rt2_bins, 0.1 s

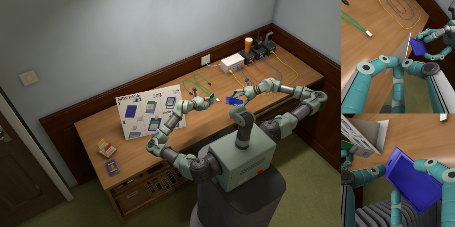R 443 -315 181, 50 62 -61, -39 -47 -79, 55, tips 0 -30 144, 35 15 146, -35 15 146. L 497 -148 215, 17 -88 -44, -30 -47 83, 0, tips 0 7 146, 7 -5 146, -6 -3 146. Base. Camera -547 626 1569, 60 -29 -75, -50 -87 -7

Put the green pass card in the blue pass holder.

0 129 128 126 127 129 127 183 128 128 128 128 128 128 128 128 128 128 128 128 128 128 128 255 128 128 128 128 128 128 128 128 128 128 128 128
